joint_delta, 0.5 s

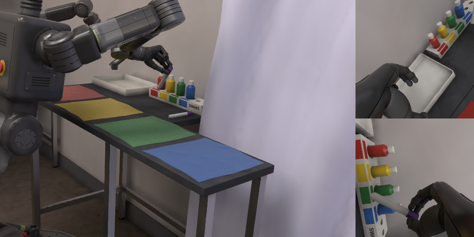R joints 124 20 -120 120 29 -89 72, 557 -86 159, 61 -52 -60, 78 50 37, 12, tips 15 34 124, 23 61 125, 7 62 125, -10 43 56, -22 42 51. L joints 100 66 -73 113 82 -73 27, 503 264 170, 0 -1 -100, -94 35 0, 62, tips 15 -8 124, 23 -85 126, 6 -86 125, -10 -40 66, -22 -39 59. Torso joints 194. Base. Camera -506 -1336 445, 65 71 -28, 75 -66 7

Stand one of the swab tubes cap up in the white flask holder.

R545584407535358630375488t501513496i499494498m500494498r500500500l501500500 L500500500500500500500499t500500500i500500500r500499500l501500499 B500500500
